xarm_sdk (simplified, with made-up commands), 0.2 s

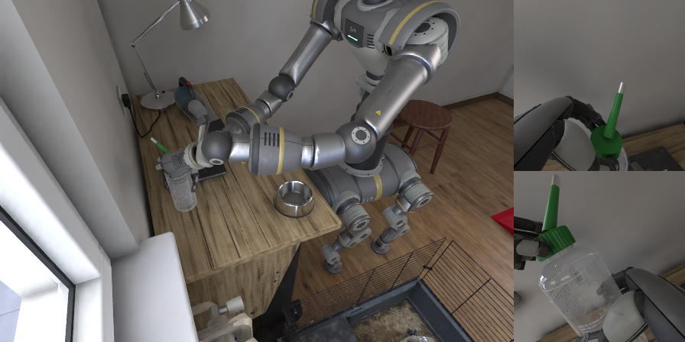R 809 111 825, 40 86 -31, 91 -42 -1, 58, tips 13 5 104, 17 75 105, 3 76 105, -11 77 102, -23 75 92. L 810 107 928, 0 -71 -71, -100 -1 1, 38, tips 12 -13 104, 20 -63 105, 5 -64 105, -8 -34 55, -18 -32 50. Camera 819 747 1453, -27 -68 -69, -93 37 -1
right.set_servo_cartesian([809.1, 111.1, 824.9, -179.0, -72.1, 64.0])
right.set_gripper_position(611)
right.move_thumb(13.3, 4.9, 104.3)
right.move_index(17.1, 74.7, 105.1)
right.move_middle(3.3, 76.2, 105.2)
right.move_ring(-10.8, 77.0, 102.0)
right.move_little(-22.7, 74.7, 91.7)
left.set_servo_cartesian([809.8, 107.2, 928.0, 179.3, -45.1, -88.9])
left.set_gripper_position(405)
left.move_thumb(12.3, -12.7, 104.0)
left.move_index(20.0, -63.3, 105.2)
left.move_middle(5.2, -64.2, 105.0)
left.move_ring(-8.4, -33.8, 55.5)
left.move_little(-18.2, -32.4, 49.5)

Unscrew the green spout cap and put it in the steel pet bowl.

right.set_servo_cartesian([809.1, 111.1, 824.6, -179.2, -72.1, 64.2])
right.set_gripper_position(455)
right.move_thumb(13.6, 58.8, 84.3)
right.move_index(16.7, 43.8, 100.1)
right.move_middle(4.3, 59.9, 102.9)
right.move_ring(-10.0, 67.2, 101.8)
right.move_little(-21.7, 71.7, 92.7)
left.set_servo_cartesian([811.7, 107.4, 927.9, 179.4, -45.1, -88.5])
left.set_gripper_position(383)
left.move_thumb(12.3, -11.4, 104.0)
left.move_index(20.0, -61.3, 105.2)
left.move_middle(5.2, -59.1, 105.0)
left.move_ring(-8.4, -33.8, 55.1)
left.move_little(-17.8, -32.9, 49.3)
